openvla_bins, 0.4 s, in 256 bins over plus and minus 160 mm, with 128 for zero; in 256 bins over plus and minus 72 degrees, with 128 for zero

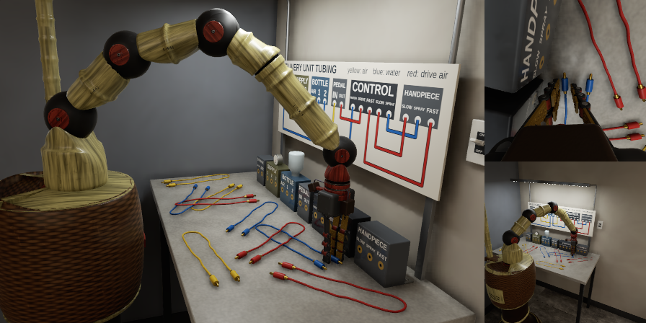R 239 245 1021, -1 97 25, -80 14 -59, 24. Base. Camera 516, 2 -97 -26

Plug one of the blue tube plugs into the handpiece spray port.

128 128 128 128 128 128 1 128 128 128
